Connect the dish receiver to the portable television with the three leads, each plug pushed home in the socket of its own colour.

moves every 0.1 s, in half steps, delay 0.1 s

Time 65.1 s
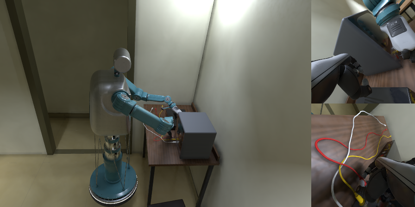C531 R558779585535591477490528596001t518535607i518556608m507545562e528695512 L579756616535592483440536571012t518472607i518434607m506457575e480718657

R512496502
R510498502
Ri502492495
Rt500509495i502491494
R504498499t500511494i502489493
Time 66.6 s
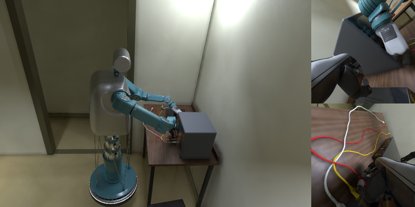C531 R563779585535591476492528596001t520535607i519556608m507545562e528694514 L579756616535592483440537571012t518472607i518434607m506457575e480718657

hold
hold
R509500495
R503500496
R498500498500502500500
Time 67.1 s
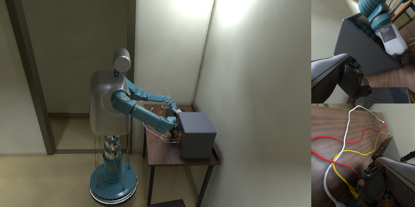C531 R563779585535591477492528596001t520535607i519556608m507545562e529694514 L579756616536592483440537571012t518472607i518434607m506457575e480718657

R494502499
R492502499
Rt499513493
Rt500515492i503485490
R496500499
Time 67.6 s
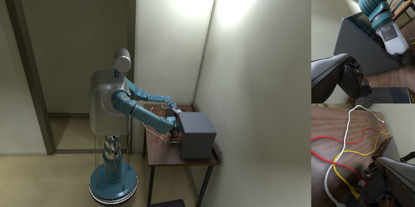C531 R563779585535591476493528596001t518535607i518556609m507545562e528695514 L579756616535592483440536571012t518472607i518434607m506457575e480718657

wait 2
Rt500508496i502492495
Rt500499500i500499500
Ri500501500
Rt500498500i499502500
Rt500497501i499503500
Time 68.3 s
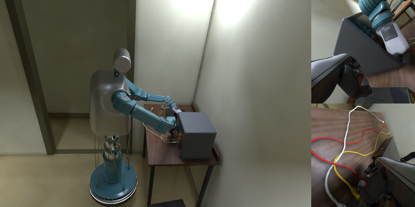C531 R562779585534591476493528596002t518534607i518557609m507545562e528695514 L579756616535592483440536571012t518472607i518434607m506457575e480718657

Rt501496501i500503499
Rt500493501i499508499m500499504
Rt499496500m500499506
Rt499498499m500500506
Ri500501500m500500506
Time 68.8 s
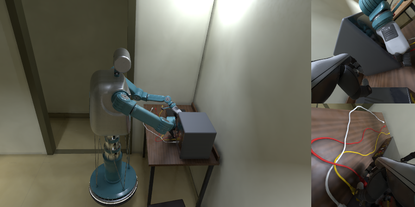C531 R562779585534591476493528596013t518527608i517566608m507544567e528695514 L579756616535592483440536571012t518472607i518434607m506457575e480718657

R498496502m499500505 L497502508500498500500
R494490501m499499505 L492502521502496502500
R487480504m500499503 L486506546506490503500
R480468509 L478510573509482506500
R480460523499500496500t500505500i500495500 L468514592511478506500
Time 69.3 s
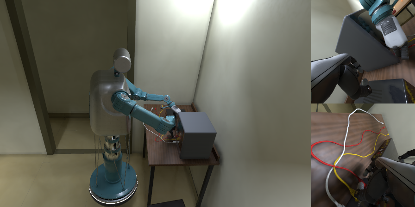C531 R560776585535591476493528596012t517528607i517566608m506543574e528694513 L577757623535593487436534569012t518472607i518434607m506457575e477719660

R487458540495500491500 L465512602511476506500
R497462564492500487500i500495500e513486559 L465514604511476508500
R510466585489500480500t500502500i500495500e512486589 L467514604513476508500
R527472594489498480500i500495500 L467514604513476508500
R541480592490494486500t500502500i501495500 L467514604513476508500
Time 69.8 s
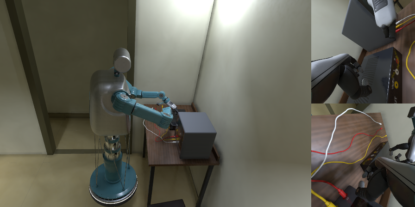C531 R560766601545584471496534594004t517533607i518559608m507543574e531691523 L568761650530595505420522556012t518472607i518434607m506457575e466722672

R549490581493492491500t500503500i501495500 L467514604513476508500
R552502567495490495500t501503500i501495500 L467514602513476508500
R543516548496492497500t500503499i500495499 L469514600513476506500
R526528527t500503499 L468518596513476506500
R513532510500498500500t500503500 L469522590515476505500
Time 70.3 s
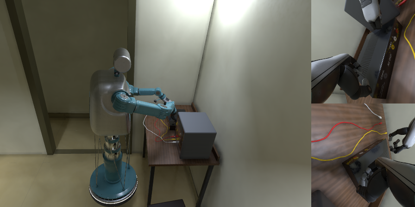C531 R572766618551580469493540591000t518537606i519552608m507543574e527690548 L559765678521596521409511539012t518472607i518434607m506457575e457722681

R504530501t500504500 L472526585517478505500
R500522498t500504500 L472528581517478505500
R501520496t500505500i500501501 L472528581517478505500
R501520496t500504497i500498499 L473530579515480505500
Rt501509494i501494496m500500497 L475528575516480503500
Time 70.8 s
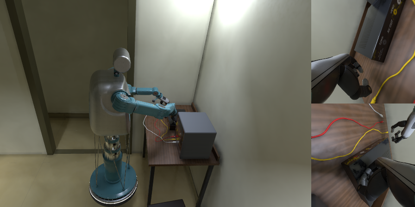C531 R573769619552580471492539592000t517538607i520549607m507543574e524693553 L551771701511592538402503521012t518472607i518434607m506457575e452722684

R499520494t502515491i502490493 L482522562514484502500
Rt502517490i502489492m500500497 L487516542510488502500
R495522491t502516491m500500497 L494508523
Rm500500497 L499504508
Rm500500497
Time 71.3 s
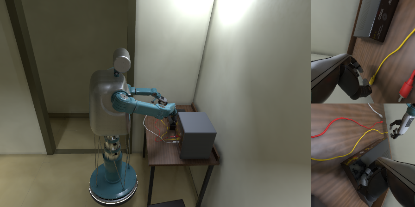C531 R573769620552581471492538592000t517539606i520548607m507543570e524693553 L547775714505588546401501510012t518472607i518434607m506457575e450722684

Rm500500497
Rm500500497 L502502500
Rm500500497
Rm500500497
Rm500501498
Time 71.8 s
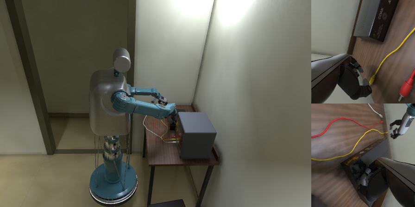C531 R573769620552581471492538592000t517539606i520548607m507543565e525693553 L546775714505588546401501510012t518472607i518434607m506457575e450722684

hold
Rm500501499
hold
L504502501
hold
L504502503
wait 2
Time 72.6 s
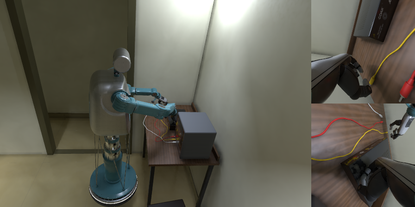C531 R573769620552581471492538592000t517539606i520548607m507545563e525693553 L547775714505588546401501510012t518472607i518434607m506457575e451722684

L503512507500498500500
L502524512500496500500t500498500i500502500
L502532514500494502500t500497499m500500499
L502534512t500498500m500500499
L503532509502498500500t500498499i500502499
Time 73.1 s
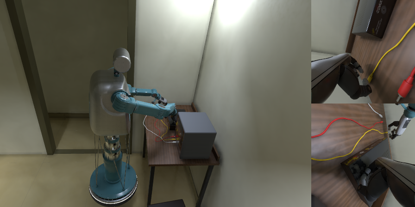C531 R573769620552581471492538592000t517539606i520548607m507545563e525693553 L547778715504589546400500508011t518471607i518435607m506457574e452722683

L501526504t500500501i500501500m500500501
L502520500t500499499i500502499m499500500
L502514500t500501501i500500501m500500501
Lt500501500
Li500499501
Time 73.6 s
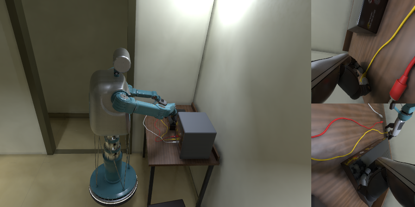C531 R573769620552581471492538592000t517539606i520548607m507545563e525693553 L547785717503588547400500507007t517469606i518437607m506457574e454723682

hold
Lt500501501i499498501
Lt500498501i500501501
Lt500496501i500504501
hold
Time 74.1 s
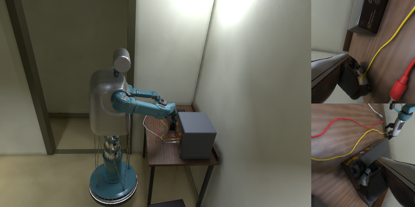C531 R573769620552581471492538592000t517539606i520548607m507545563e524693553 L547785717503588547400500507007t517469606i518437607m506457575e454723682

Lt501496500i501505500
Li501505500
Li500505500
Lt500502499i500501499m500500499
Lt500499498i500502498m500500498
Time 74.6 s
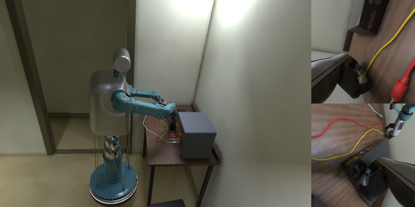C531 R573769620552581471492538592000t517539606i520548607m507545563e524693553 L547785717504588547400500507001t517465607i518443608m506457575e454723682

Lt501496497i501504497m500500497
Lm500500497
Lt501495498i501505498m500500497
Lm500500497
L502502500m500500497
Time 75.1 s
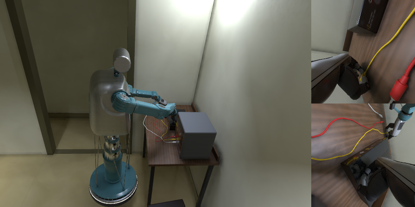C531 R573769620552581471492538592000t517539606i520548607m507545563e524693553 L547785717503588547400500507001t518465606i519443607m507457570e454723682

L502498500m500500497
L502490500m500500497
L502484502t500497499i500503499m500500497
L502482502t500498500i500502500
L502486500t500498499m500499499
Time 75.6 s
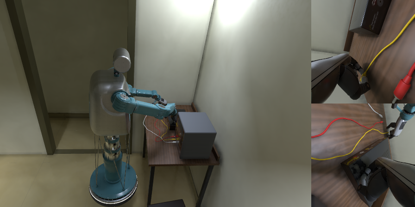C531 R573769620552581471492538592000t517539606i520548607m507545563e525693553 L547782717503588547400500507001t518466606i519443607m507457565e454723682

L502492500m500499501
Lt500497499i501503499
hold
hold
hold
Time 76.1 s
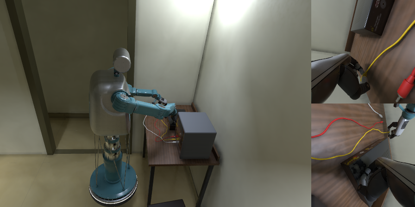C531 R573769620552581471492538592000t517539606i520548607m507545563e525693553 L547780717503588547400500507001t518465606i519443608m507456566e453722683

L502496498500502500500t500495498i500505497
L501490492502506500500t501493497i501507496m500500499
L502482476506512499500m500500498
L503476460511520498500
L505474448514528498500m500500498
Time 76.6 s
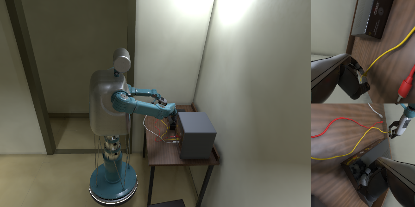C531 R573769620552581471492538592000t517539606i520548607m507545563e525693553 L547778715506587549401500511001t518465606i519443608m507455565e451723684

L503474444516534499500
L504476440516536499500
L504474440514534498500t501492496i501508495
L504474440514534498500t501493497i501507496
L504476440516534499500
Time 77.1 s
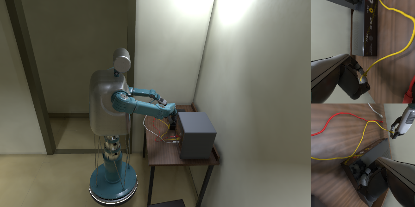C531 R573769620552581471492538592000t517539606i520548607m507545563e525693553 L548769698525578557409498542001t518465606i518443608m507455563e445723686

L504478440514534498500m500499499
L502482440512534500500
L498492437508536503500t501492496i502508495
L495502434503536509500t501493497i502507496
L493510434498536512500t501492496i501508495
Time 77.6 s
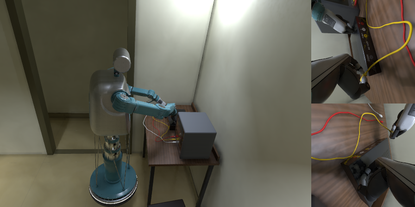C531 R573769620552581471492538592000t517539606i520548607m507545563e525693553 L548765681543572554427492568001t518465607i519443608m507455562e442721690

L491514434498536514500t501491495i501509494
L489516433498536514500t501489495i501511494
L489516433496536513500t501487494i502512493e520490503
L491516434496536513500t502486493i503513492
L491516432496536513500t502487493
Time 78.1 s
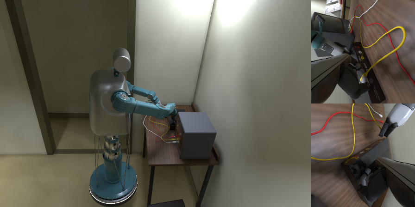C531 R573769620552581471492538592000t517539606i520548607m507545563e524693553 L545768663550578538455486588000t518464607i522444608m507455562e446717693

L491516432496536513500t502487493i500513491
L493516434496536513500t502488493i502513491
L497520443497530516500t501489494i502511493
L505524456497524518500t501491495i502509494
L514528474497516518500t501494497i499507495
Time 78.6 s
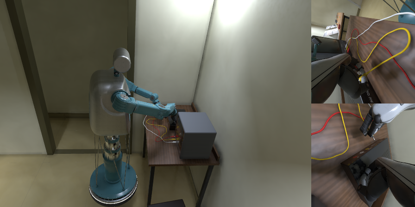C531 R573769620552581471492538592000t517539606i520548607m507545563e524693553 L543772647549584522483485597000t518464606i521444608m507455562e455715690

L522528489497508516500
L519524497498502514500
L512516500498500510500
L506508501
hold
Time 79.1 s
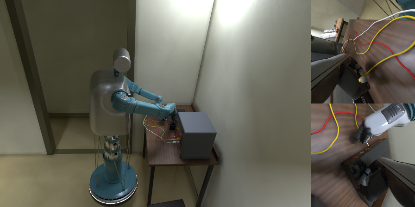C531 R573769620552581471492538592000t517539606i520548607m507545563e524693553 L546779643539591517492485599001t518465606i519444608m507455562e464715684

hold
hold
hold
L506504503499500506500
L508506503500502514500
L510506502499502520500
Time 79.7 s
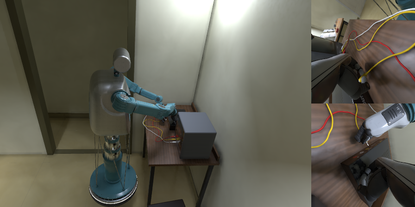C531 R573769620552581471492538592000t517539606i520548607m507545563e524693553 L546779643536592517493485599001t518465606i519444608m507455562e465715684

L510508502499500520500
L510508502499500520500
L510506502499502516500
L512504502500502510500
L514502502500500502500
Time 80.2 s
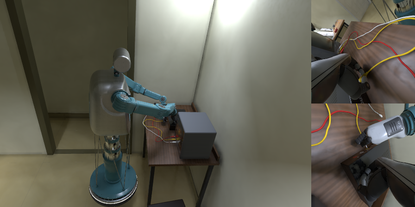C531 R573769620552581471492538592000t517539606i520548607m507545563e524693553 L548780643522596515497485599001t518465606i519444608m507455562e474712678

L510496502499500492500
L506492501501502482500
L508492501501502484500
L510494502500502490500
Li502508495
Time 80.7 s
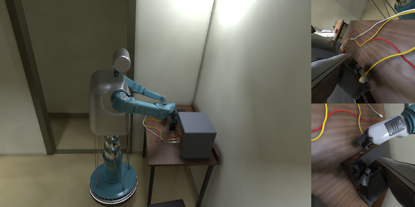C531 R573769620552581471492538592000t517539606i520548607m507545563e524693553 L550779643530594515497485599001t518465606i519444608m507455562e473713679

L506498501500500498500t500491496i502510494
Lt500490495i502511493
Lt500488494i502512492
L504502501t501487493i503513491
L504502501t501485492i503515490
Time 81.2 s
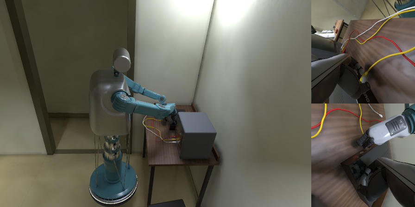C531 R573769620552581471492538592000t517539606i520548607m507545563e524693553 L550779643531594515497485599001t519465607i520444608m507455562e472713679

L508502499500494498500t500489495i501511493
L514500502500490498500i502512492
L517500505t501487493i503513491
L521500506t501485492i503515490
L523498506
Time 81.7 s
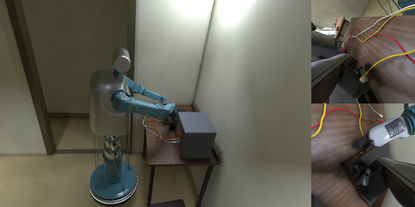C531 R573769620552581471492538592000t517539606i520548607m507545563e524693553 L551779643531594517493485599001t519465606i519444608m507455562e472713679

L525498508t500486493
L521498510
L521498510
Lt499486492i503514491
L519498509
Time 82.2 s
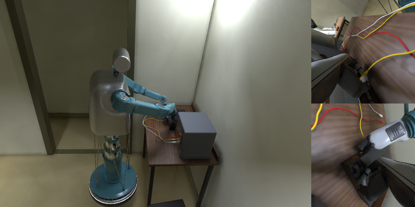C531 R573769620552581471492538592000t517539606i520548607m507545563e524693553 L553779644531594516493485599000t521464606i518443608m507455562e474712677

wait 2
L511498506
L506498503
L500498500
L496500499
hold
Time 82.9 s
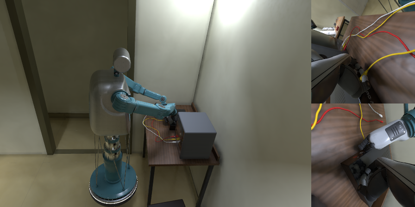C531 R573769620552581471492538592000t517539606i520548607m507545563e524693553 L553779644532593517493485599000t520464606i519443609m507455562e474713678

hold
hold
Lt500493496i501508495
Lt501500500i500501500
Lt500501500i500499500
L500502500t500502500i500498500
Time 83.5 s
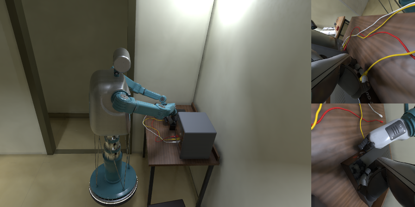C531 R573769620552581471492538592000t517539606i520548607m507545563e524693553 L553779643532593517492485599001t520465606i518443609m507455562e473713678

Lt500502500i500498499
Lt500503500i500497500
Lt499505498i499492499m500501504
Lt498506500i499494499m500501506
Lt498503501m500500506
Lm500500506
